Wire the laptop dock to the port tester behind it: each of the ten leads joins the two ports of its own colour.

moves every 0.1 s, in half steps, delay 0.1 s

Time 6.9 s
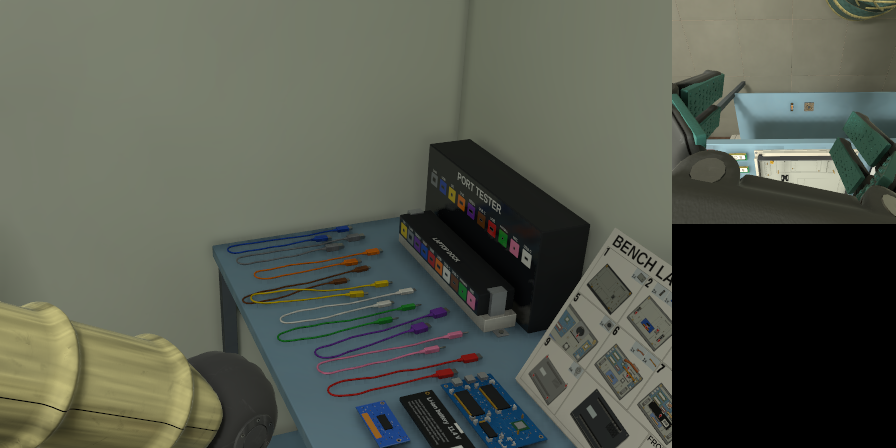C526 R478652368500600500496500600112e404522305

hold
R499500502 B501500503
B504500510
R502500501 B507500520
R505500504 B511500530
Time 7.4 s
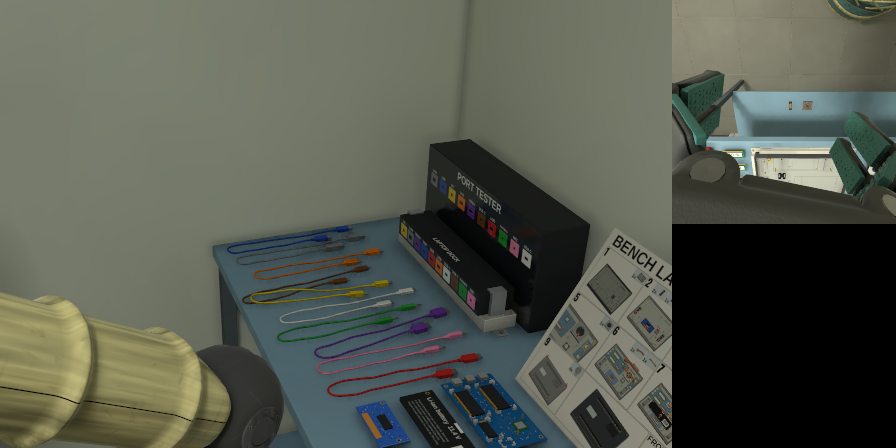C526 R480652371500600500494500600112e407522306

B514501539
R502500504 B517501548
B520501556
B523501562
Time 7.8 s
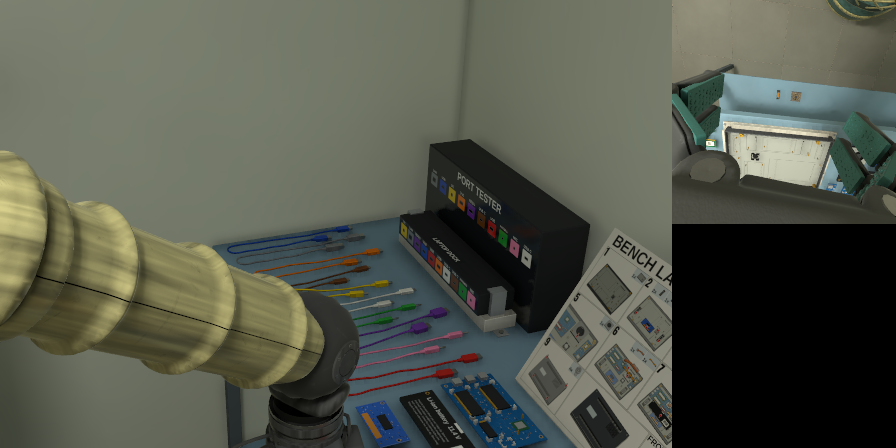C526 R496652393500600500482500598112e429522317

R502500504 B525502568
B527502574
B528502577
B529502578
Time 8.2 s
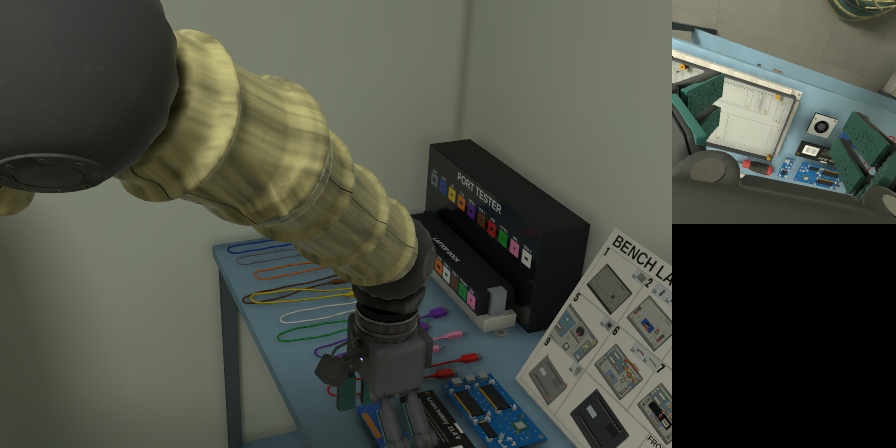C526 R515652433499600500461500592112e465522344

R496498502 B529502580
B529502579
B529502579
B528502575
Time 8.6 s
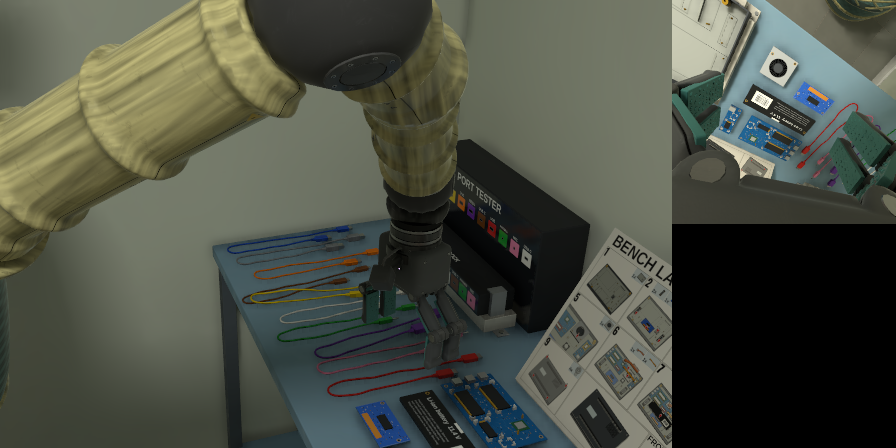C526 R526652481499600500440500580112e498522383

B526502572
B524502565
B522502559
B519501552
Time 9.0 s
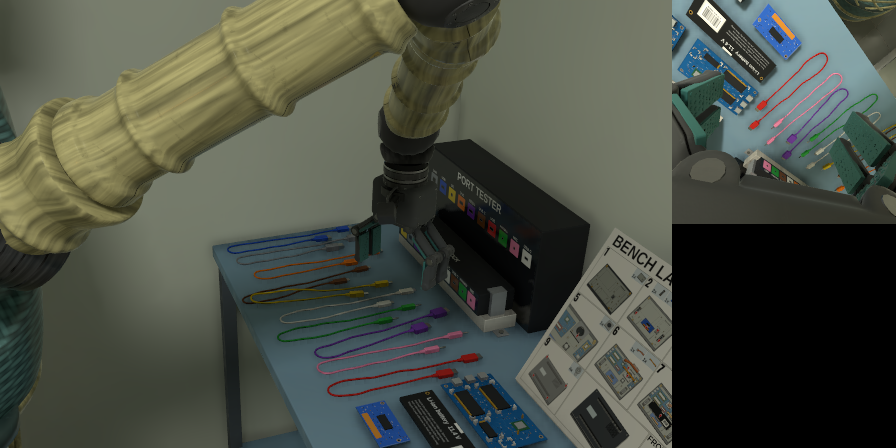C526 R526652526499600499425500566112e520522425

R498498499 B516501544
R498498496 B513501535
B509501526
R500498497 B505501516
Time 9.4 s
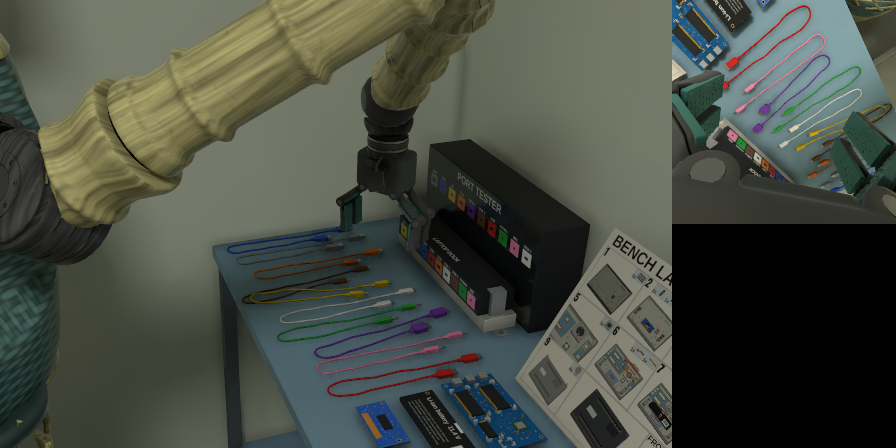C526 R522652550500600499417500556112e529522452

R501498496
hold
hold
hold
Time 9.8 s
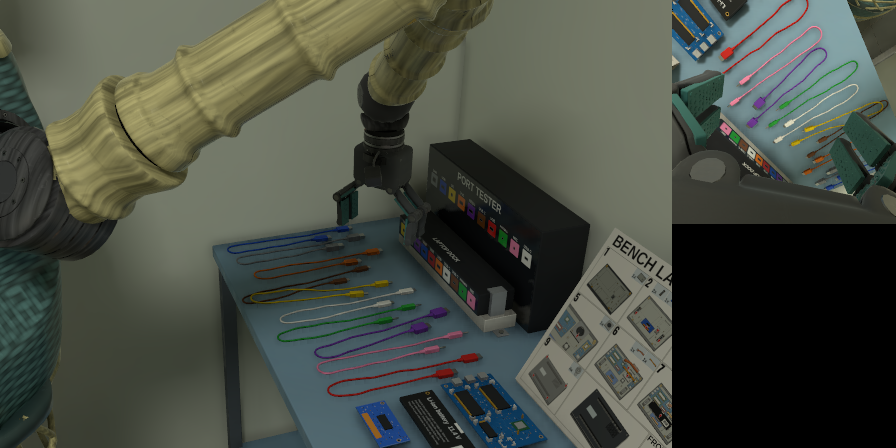C526 R521652553500600500416500555112e530523457

hold
hold
hold
R491488498500502500500
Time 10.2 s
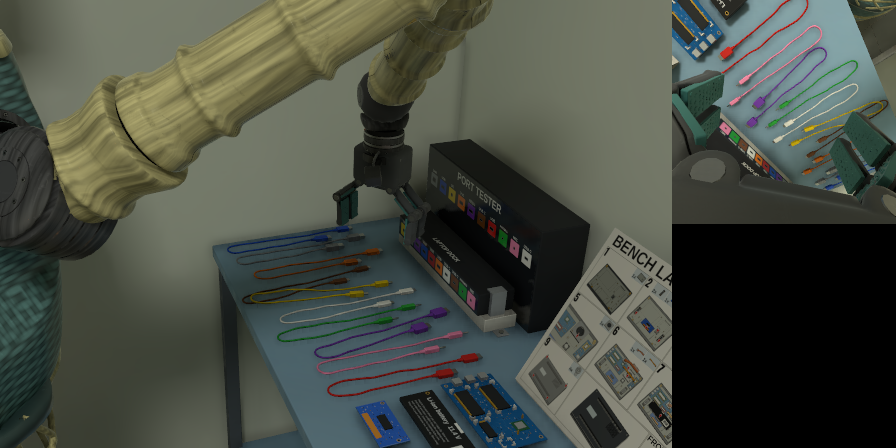C526 R521652554500600500416500554112e530523457

R482476497500506500500
R466454492499512502500
R450434487500518503500
R438416485500522503500e465454463
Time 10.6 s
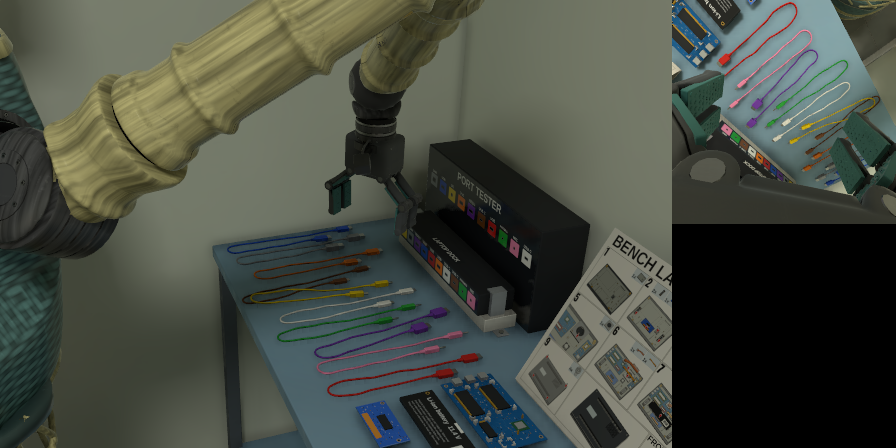C526 R516645552499600500420499560112e528520455

R432406483499524504500e458448463
R431404485499526504500
R431404485499526504500
R429406484499526504500e465470453
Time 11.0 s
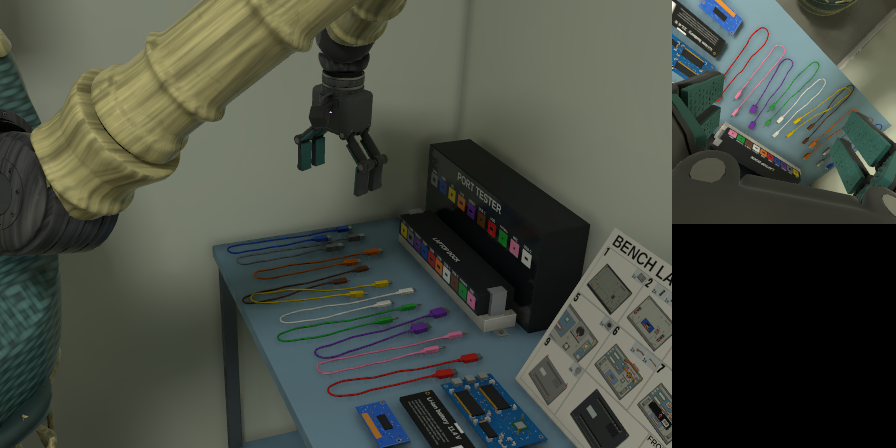C526 R501625549497600501433497574112e520509446

R429406484499526504500e499512446
R429404484499524504500e531552443
R434406485501524506500e545568454
R432406483500526507500e545566471
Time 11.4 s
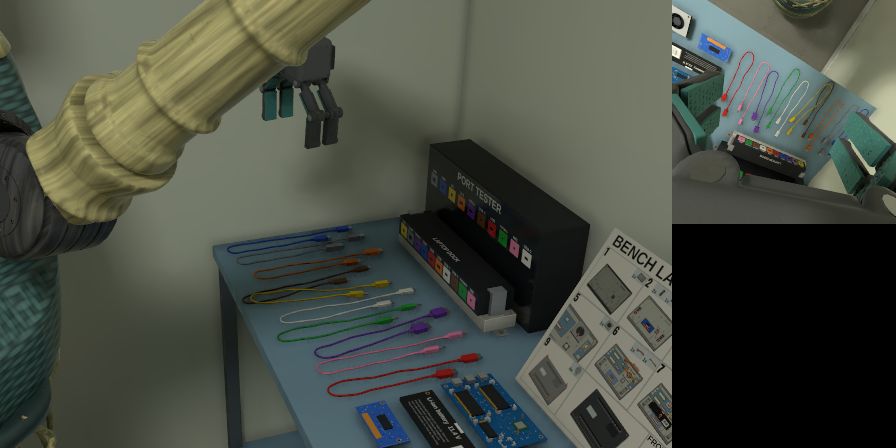C526 R486603545495600502448496585112e518510434

R431406485501526506500e540558488
R434412487501524506500e534548501
R444426490501520506500e527538511
R462448494499514504500e523530515
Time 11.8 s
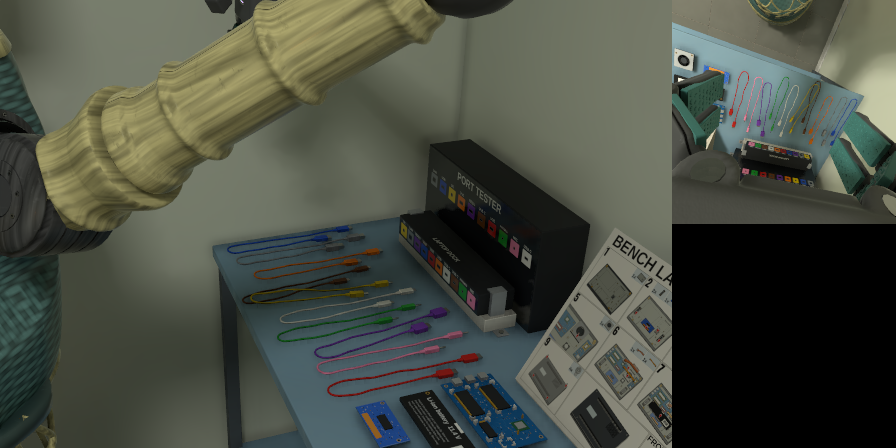C526 R472584542493600504465493593112e526522430

R478468496499508504500e517524513
R488486499e511514509
R494496501
R497500500500500500500
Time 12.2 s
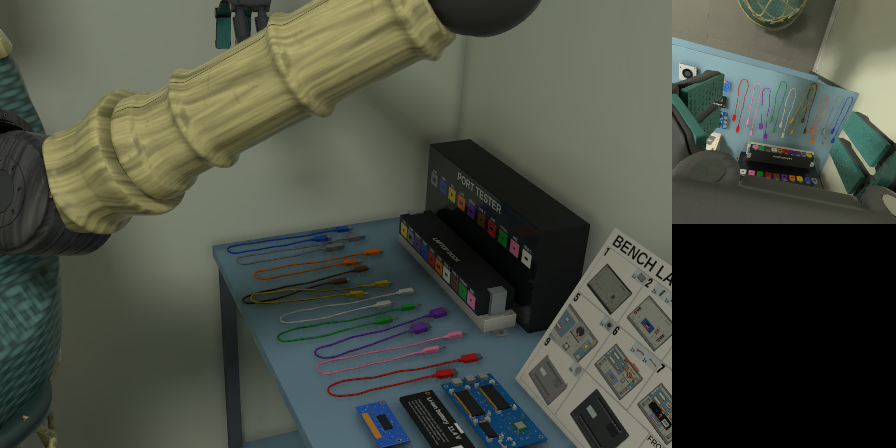C526 R468578541491600505470493595112e529526432

R499500502
R500502503500500500473
R508510506e514520508
R517524511e525538514
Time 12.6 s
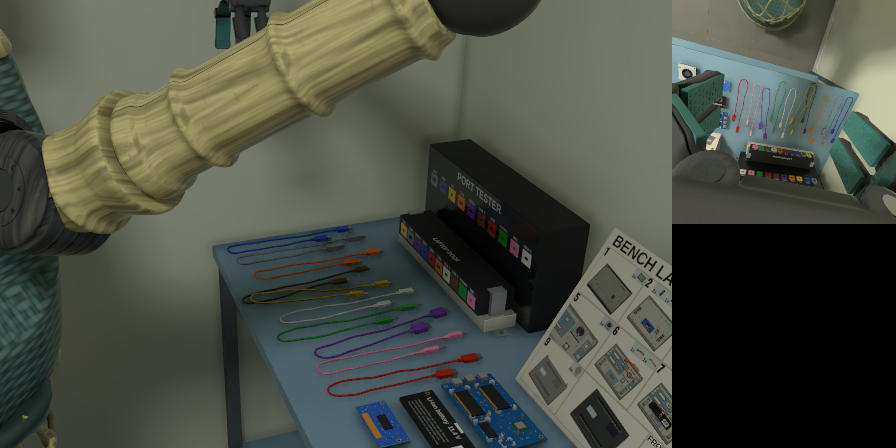C526 R468578541491600505470493595109e529526433

R537548521e526542515
R554570529498500499500e523538513
R563586533e522538514
R569592538500498497500e522540517
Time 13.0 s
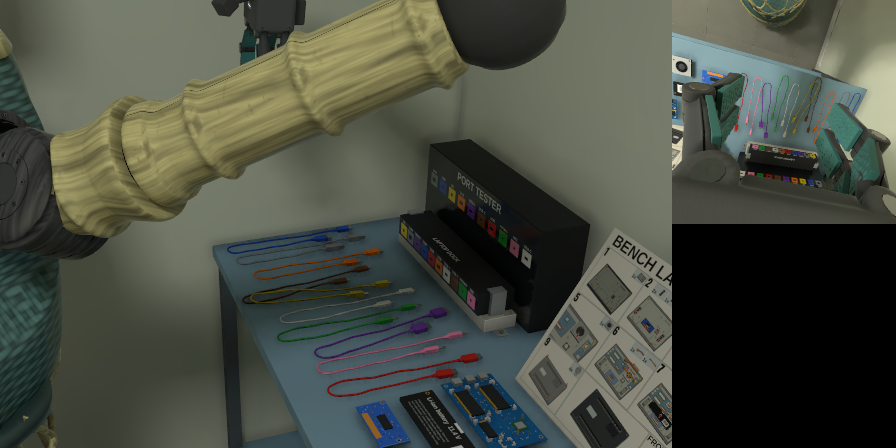C526 R478591546492600504470494595085e535534436

R572596540e517526518
R575598540500500497500
R574596539499500494500
R572598540
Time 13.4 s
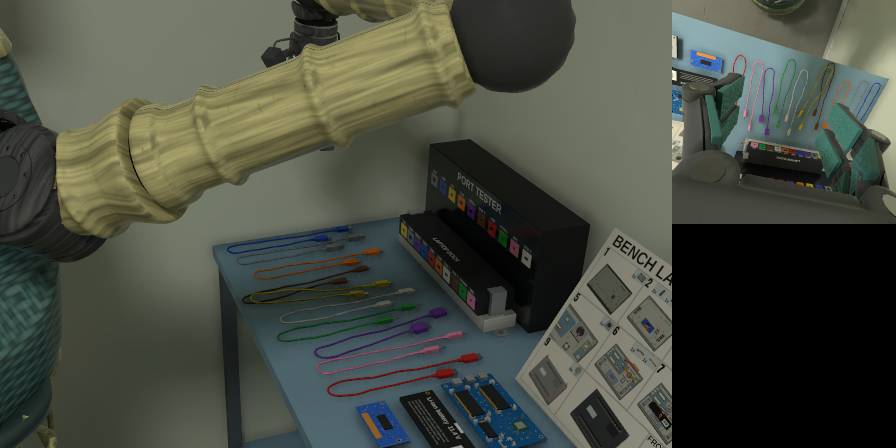C526 R494612554493600502469496595085e539541440

R572598540501498496500
R574598539
R575598540501500496500
R574596542
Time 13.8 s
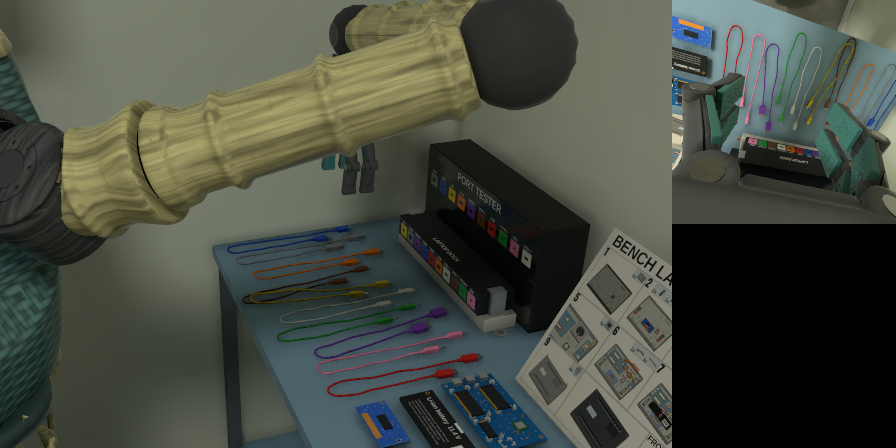C526 R510633562494600501468497595085e542548448

R571596542500498497500
R572598540498498496500
R575598540
R572596540501500496500
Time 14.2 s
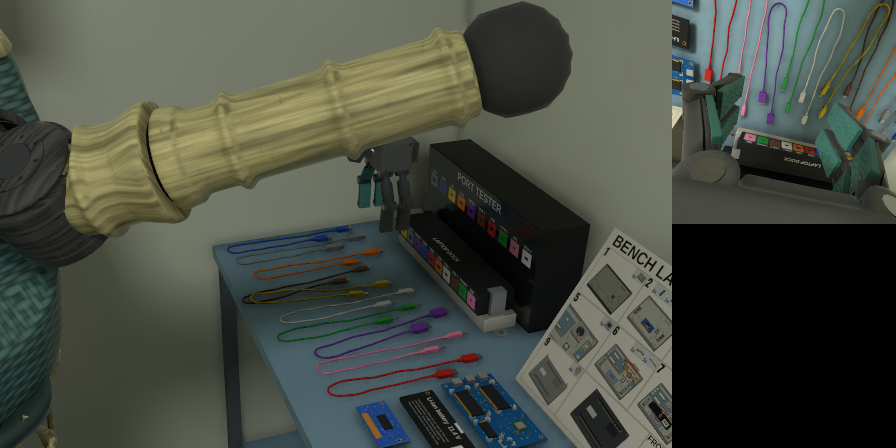C526 R526655571496600500467499595085e545554459

R568588537
R558576532501500496500
R542554524
R525534517
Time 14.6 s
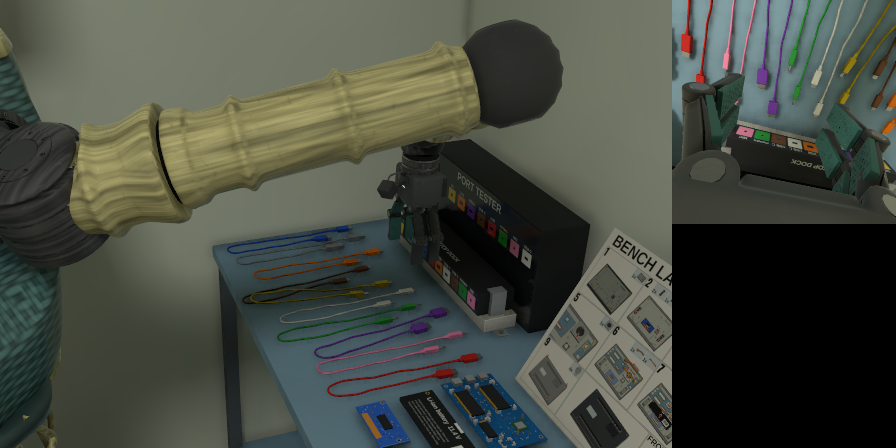C526 R539673578498600499467500595085e546561470

R511514509
hold
hold
hold
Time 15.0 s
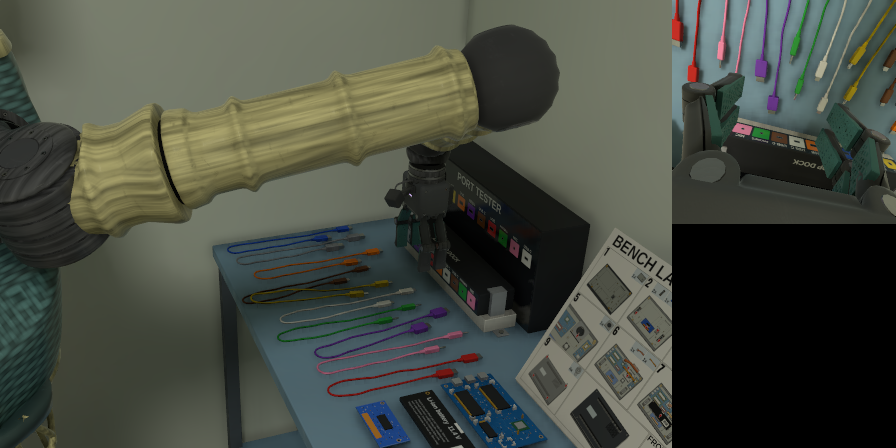C526 R542676579498600499467500595085e546563473

hold
hold
hold
R497498500
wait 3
R504508501500496500460
R510522500500494500460
